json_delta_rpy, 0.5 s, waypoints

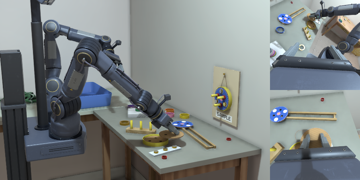R 508 -413 66, 70 5 -72, 7 -100 0, 37. L 371 37 289, 2 -80 -60, -86 -32 40, 110. Base. Camera -172 -1765 579, 34 92 -21, 94 -35 -1

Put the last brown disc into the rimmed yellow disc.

{"right": {"position": {"x": -72.9, "y": 25.0, "z": 3.3}, "rotation": {"roll": 0.2, "pitch": 0.3, "yaw": -1.0}, "grip": 0.29}, "left": {"position": {"x": -0.2, "y": 0.2, "z": 0.1}, "rotation": {"roll": 0.0, "pitch": -0.1, "yaw": 0.1}}}
